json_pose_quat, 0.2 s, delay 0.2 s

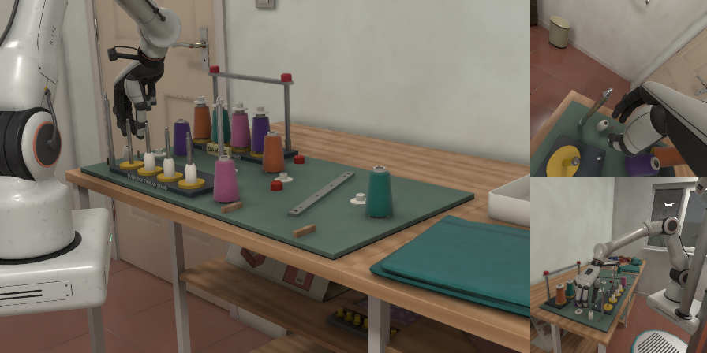R 235 603 93, 0 0 -100, -43 90 0, 35, tips 21 38 177, 34 95 178, 9 95 178, -14 57 93, -30 56 85. Base. Camera 281 -1173 466, 15 95 -28, 99 -17 -3
{"arm": {"position": [0.235, 0.603, 0.093], "rotation": [0.001, 0.222, -0.975, 0.002], "gripper": 0.035, "thumb": [0.021, 0.038, 0.177], "index": [0.034, 0.095, 0.178], "middle": [0.009, 0.095, 0.178], "ring": [-0.014, 0.057, 0.093], "little": [-0.030, 0.056, 0.085]}, "base": [0.000, 0.000, 0.000]}

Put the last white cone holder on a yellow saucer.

{"arm": {"position": [0.218, 0.604, 0.071], "gripper": 0.036, "little": [-0.031, 0.056, 0.084]}}
